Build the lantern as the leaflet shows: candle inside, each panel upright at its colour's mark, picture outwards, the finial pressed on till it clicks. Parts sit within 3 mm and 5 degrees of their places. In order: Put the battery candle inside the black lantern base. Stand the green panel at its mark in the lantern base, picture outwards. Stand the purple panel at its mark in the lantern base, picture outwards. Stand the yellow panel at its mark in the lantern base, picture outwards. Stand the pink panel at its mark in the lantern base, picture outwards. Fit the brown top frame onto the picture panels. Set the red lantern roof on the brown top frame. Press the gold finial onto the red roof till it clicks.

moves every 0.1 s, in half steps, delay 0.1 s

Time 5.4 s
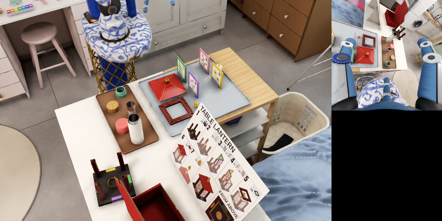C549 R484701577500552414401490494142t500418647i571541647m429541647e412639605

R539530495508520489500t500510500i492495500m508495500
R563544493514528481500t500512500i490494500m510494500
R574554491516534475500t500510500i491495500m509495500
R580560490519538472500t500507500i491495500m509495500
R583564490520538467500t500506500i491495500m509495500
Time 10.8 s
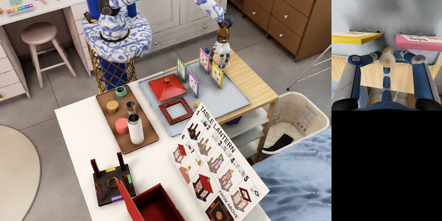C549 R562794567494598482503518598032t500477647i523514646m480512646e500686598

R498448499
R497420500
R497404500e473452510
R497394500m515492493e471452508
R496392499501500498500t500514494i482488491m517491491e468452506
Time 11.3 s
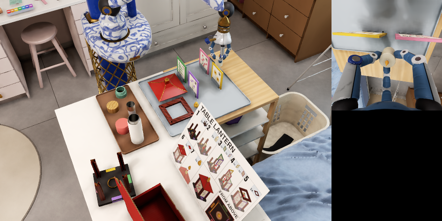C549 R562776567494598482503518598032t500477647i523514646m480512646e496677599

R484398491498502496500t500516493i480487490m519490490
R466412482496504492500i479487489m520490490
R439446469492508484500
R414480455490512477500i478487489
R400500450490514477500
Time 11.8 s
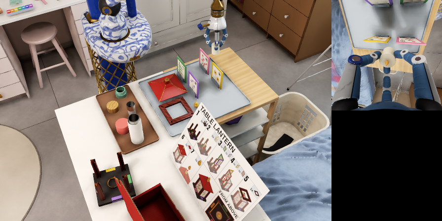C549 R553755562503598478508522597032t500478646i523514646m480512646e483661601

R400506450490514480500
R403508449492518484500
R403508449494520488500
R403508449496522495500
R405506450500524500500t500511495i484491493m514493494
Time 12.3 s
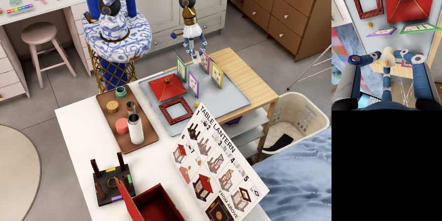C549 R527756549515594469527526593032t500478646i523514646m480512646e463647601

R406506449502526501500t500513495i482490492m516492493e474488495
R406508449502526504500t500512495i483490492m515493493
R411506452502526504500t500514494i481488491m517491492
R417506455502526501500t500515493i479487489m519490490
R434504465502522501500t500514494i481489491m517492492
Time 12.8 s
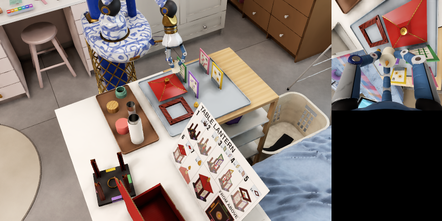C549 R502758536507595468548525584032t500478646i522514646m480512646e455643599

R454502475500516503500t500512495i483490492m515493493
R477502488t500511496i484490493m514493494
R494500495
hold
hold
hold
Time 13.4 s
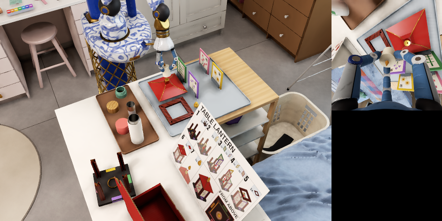C549 R493758531503595468555525580032t500478646i523514647m480512646e452643597

B500498500
B499494501
B498489503
B496484504
B496480505
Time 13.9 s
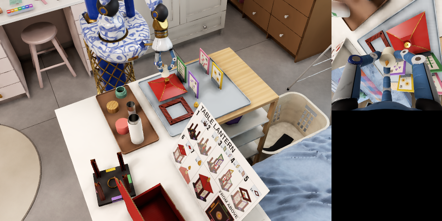C549 R491758531503595468555525580032t500478646i523514647m480512646e450643597

B495476505
B495472506
Ri484491493m515494494 B494468507
B493465508
B492461509
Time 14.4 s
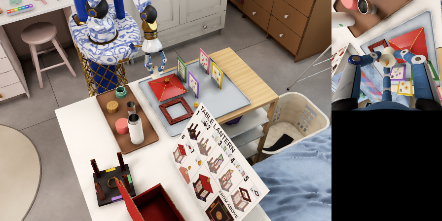C549 R479758528504595468553525581032t500478646i523514647m480512646e438643594

B491458510
B491455511
B491451511
B490449511
B490447512
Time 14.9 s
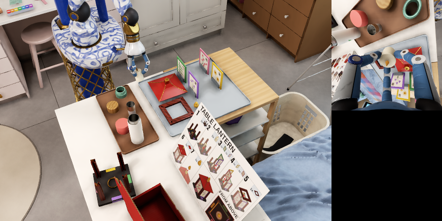C549 R459758524505595468550525583032t500478646i523514647m480513646e416643588

B489445513
B489444513
B489443513
B489442513
B489441513
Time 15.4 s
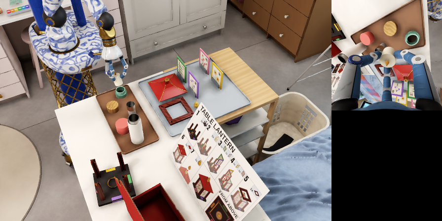C549 R435758518506595468546525585032t500478646i523514647m480513646e389643580

B488441513
B489441514
B489442514
B489443513
B489445512
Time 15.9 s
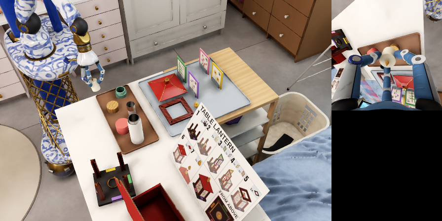C549 R409758510508595469541525587032t500478646i523514647m480513646e361643570

B489445512
B490447512
B490450512
Rt499511495i483491492 B491453511
B491456510
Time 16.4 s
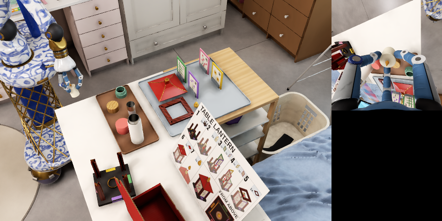C549 R387758502509595469537525589032t500478646i523514647m480513646e335643559

B492459509
R500500500 B493462509
B492464505
B491467505
B494472506
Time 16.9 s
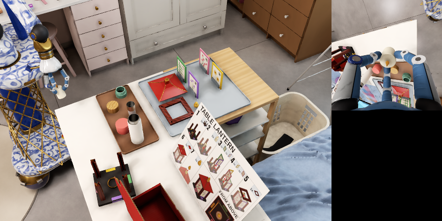C549 R372757498510594468534526590032t500478646i522515647m480513646e317643550

B496477506
B498483507
Rm516495493 B499485508
B498489504
hold
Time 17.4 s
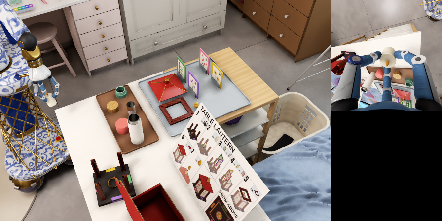C549 R364758491511595470533525591032t500478646i522515647m480513646e305642545

B501498502
B506494508
B512487518
B518479528
B524472537
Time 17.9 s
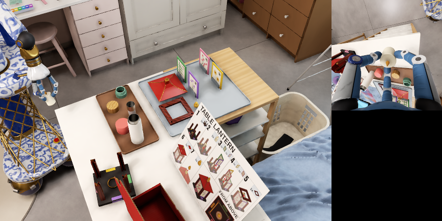C549 R364758491512595470529525592032t500479646i523515647m480513646e301641542

B530466546
B535461553
B538456559
B542452565
B544450569
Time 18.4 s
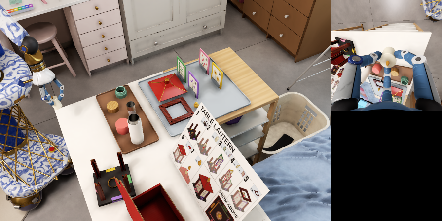C549 R374758484517595473512525596032t500479646i523515647m480513646e302641524

B546448571
B547445572
Rt499510496i482491492m516493493 B547447571
Rt499510496 B546450571
Rt499510496 B544451568
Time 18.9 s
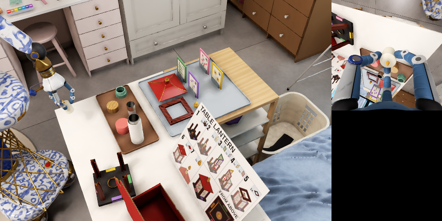C549 R389758478524595479486525596032t500479646i523515647m480513646e307641499

Rt499510496 B541453564
B537457558
B533461552
R494498500 B528467544
B522473535
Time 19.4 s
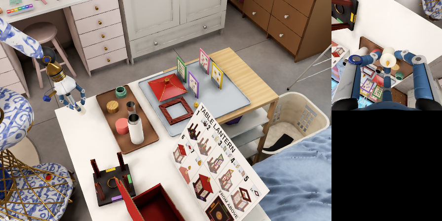C549 R402758475528595485466525591032t500479646i523515647m480513646e317641478

B517480527
B510487517
B504494507
hold
hold
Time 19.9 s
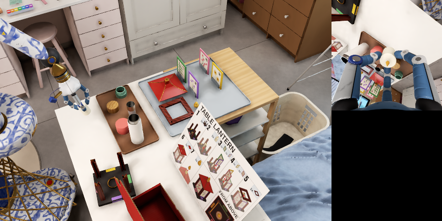C549 R406758475529595487459525588032t500479646i523515647m480513646e322641471

hold
hold
hold
R504500478500508500500t499509496
R517500454500516498500
R532498429500524498500
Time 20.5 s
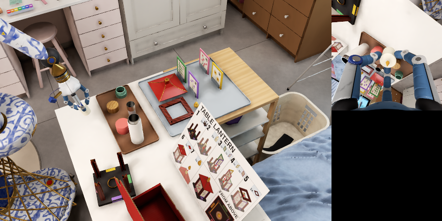C549 R406758473528595486461525589032t500479646i523515647m480513646e323641471

R540496414500528498500
R545496404500530498500
R545496400500530496500
R545496400500530498500t499510496i481490492m517493492
R545494400502530500500t499512495i479489490m519492491
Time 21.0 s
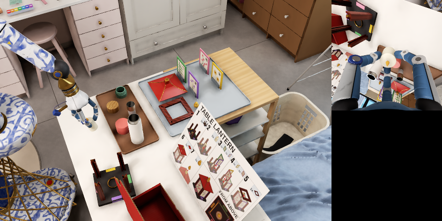C549 R418758450525595481484524596032t500478646i523515647m480513646e332644468

R547494401501528506500t499510496i481490492m518493492
R547496401503528512500t499509496i482491492m517493492
R549496403506528517500t499509496e622582470
R547496403508526519500t499509496
R545496408507524523500
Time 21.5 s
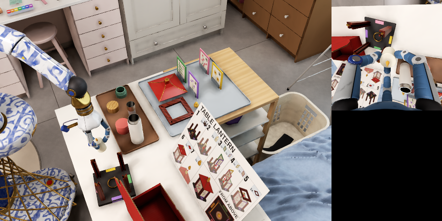C549 R431757423511597479509520598032t500478646i523515647m480513646e350653461

R538498416507522523500
R525512442506516515500t499510496
R510524469503510508500t499512495i479489490m519492491
R501522490t499513494i477488488m521491489
R498514498t499514494i476488488m522490489
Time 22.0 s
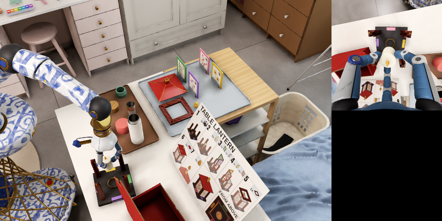C549 R439760405491599486522516596032t500478646i523515647m480513646e368670449

R496506500t499509497i482491492m517493492
Rt499509497i483491492m516494493
R494502501t499509496m517494492
Rt499509496
hold
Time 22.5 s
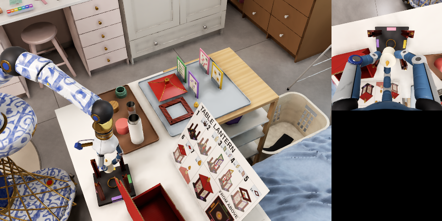C549 R439762405491599486523516596032t500478646i523515646m481513646e369671449

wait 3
R494500499
hold
hold
R494500501
hold
R494504499
R494520499
R494540499500500498500
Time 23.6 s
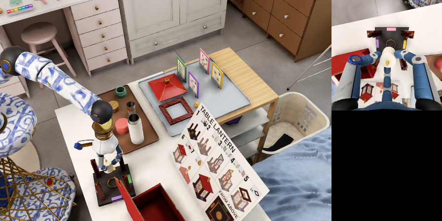C549 R439763405491599486523516596032t500478646i523515646m481513646e369671449

R496558500
R496568500502500498500
R496570500t499510496i481491491m517492492
R496566500t499511495i479490490m519491491
R496550502t499513495i476489489m521490490
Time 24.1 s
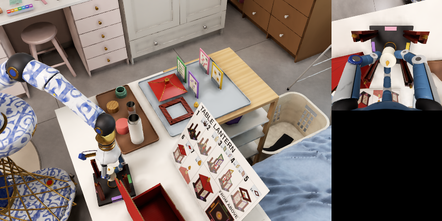C549 R439779405491599487523514596032t500478646i523515646m481513646e373676448

R496534502t499514494i476489488m522490489
R494518499t499511496i479490490m519492491
R494510499t499508497i482491492m515494493
Rt499508497m516494493
R496502502t499509496m517493492
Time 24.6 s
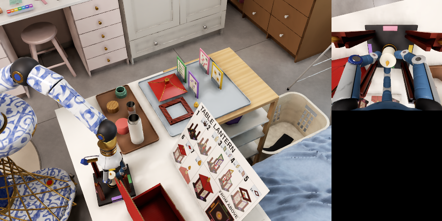C549 R439786405492599487523514596032t500478646i522515646m480513646e375680447

Rt499509496
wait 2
R494502499
R494506499
R494508499
R494508499
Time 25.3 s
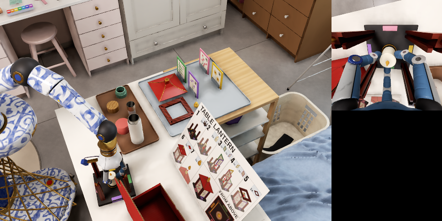C549 R439787405492599487523514596032t500478646i522515646m480513646e375681447

R494508499
R496510500
R496510500
R496508500
R494508499
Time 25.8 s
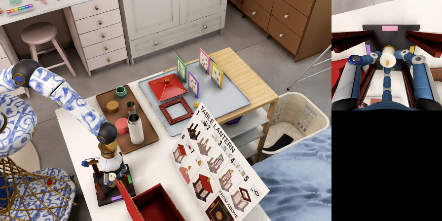C549 R439789405492599487523514596032t500478646i522515646m480513646e376682447

R494508499
R496506502
R496504502t499510496i481491491m518493492
R494500499t499512495i478489489m520492490
R494500499t499513495i477489489m521492490
Rt499513495
Rt499513495
Rt499513495
hold
Rt499511495i480490491m518493492
Rt500505498i491496497m508497497
Rt500499500i501500500m499500500
Rt500499500m499501500
Rt500498500i501501500m499501500
Rt500498500i501501500m499501500
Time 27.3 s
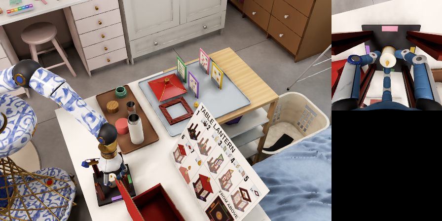C549 R439790405492599487523514596037t500476646i524516647m478514646e376683446

Rt500497500i502502500m498502500
hold
Rt500497500i501500500m498501500
Ri500498500m498500500
Rt500498500i499498500
Ri499498500m499499500
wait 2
R496476500
R496450502
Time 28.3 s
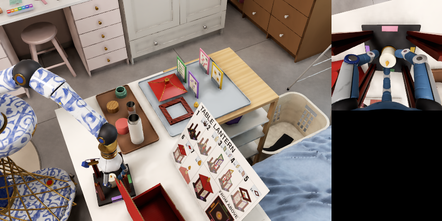C549 R439790405492599487523514596042t500471647i525515647m475515646e376683446

R494422501
R494406501
R492398503
R488400513500500496500t500503500i497498500m502499500
R477424540500500484500t500505500i495497500m504497500
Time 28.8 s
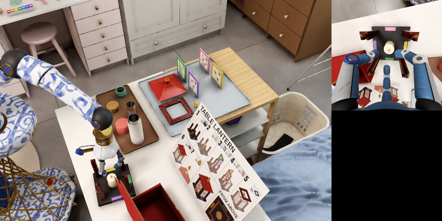C549 R438767405492599487523514596042t500471647i525515647m475514646e370672448

R464452568501500472500
R454480587506500468500t500505500i495497500m504497500
R453498593510500469500t500502499i497498499m502499499e458462531
R453506595511502471500t500507497i491495496m509495496e467476524
R453506597515502478500t500501499i498499499m502499499e474484515
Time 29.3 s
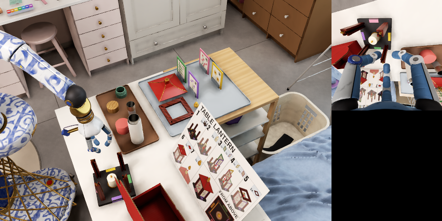C549 R430759426518598491525504597028t500478646i519511646m480511646e350652456

R453504597520502486500t500505498i493496497m507496497
R455504594521500496500t500508497i489494495m510494495
R455506596522500504500t500510496i487493493m512493494
R455504598523500509500t500495503i507504504m494503504
R457504594523500511500i512506506m490506506
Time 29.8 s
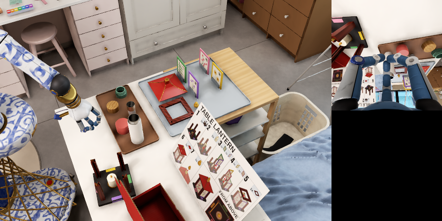C549 R419760452525597507526486595002t500488642i506504640m492504640e336645459

R460504586521498510500
R468504567517498508500i505503502
R479502546513498506500
R487500525
hold
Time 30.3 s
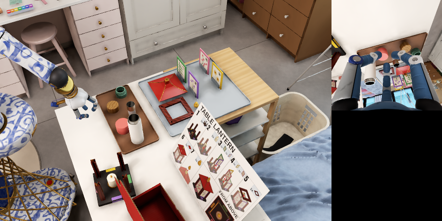C549 R412761470518596522527474593026t500478647i518510647m482510647e333643459

hold
hold
hold
B499502499
B496506496
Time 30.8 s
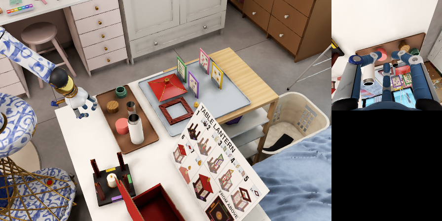C549 R412761471518596522527474593027t500478647i518510647m482510647e333643459

B493512493
B490516491
B488520489
B486524487
B484529484
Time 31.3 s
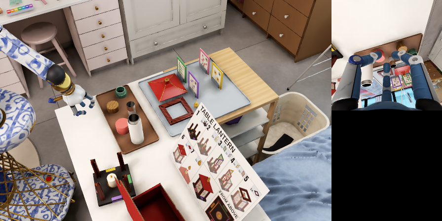C549 R408761475519596522530474592027t500478647i518510647m482510647e330643465

B482532482
B480535481
B478537480
B477539478
B477541477
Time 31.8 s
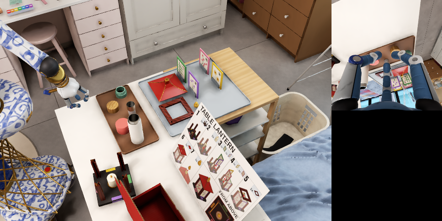C549 R400761486520596520536474589027t500478647i518510647m482510647e322643480

B476542477
B476542477
B476542477
B477542477
B477540478
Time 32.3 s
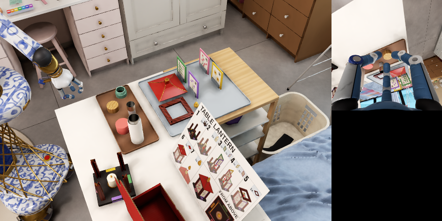C549 R392761499522596518544474586027t500478647i518510647m482510647e313643500

B478538479
B479535480
B481533482
B483529484
B485526485
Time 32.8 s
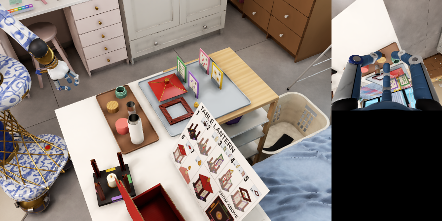C549 R385761512523596517550474583027t500478647i518510647m482510647e307643519

B488522488
B490518490
B491513490
B491508492
hold
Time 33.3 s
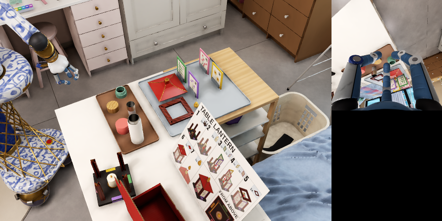C549 R383761520524596515553474581027t500478647i518510647m482510647e305644529

R497504486 B499503496
B503508494
B507516489
B509523484
B511529478
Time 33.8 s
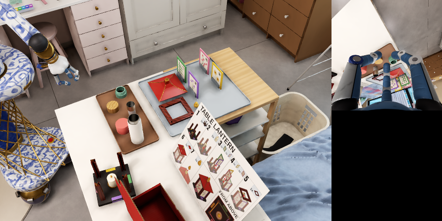C549 R385761519524596515555473579027t500478647i518510647m482510647e307644531

B513535473
B516541469
B519548468
B521553464
B524557460
